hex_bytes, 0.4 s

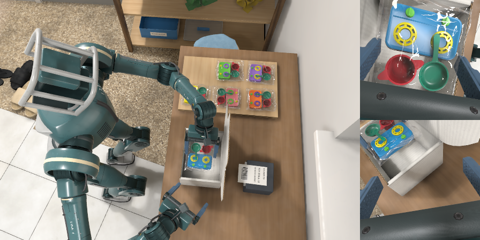R 1 1115 190, 50 58 65, 80 -1 -60, 110. L 42 1174 369, -7 88 -47, -99 0 14, 100. Base. Camera 1319, -3 92 40, 100 3 0

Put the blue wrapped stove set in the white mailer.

8008008008008008000007C77D58DC8008008002D6800800800
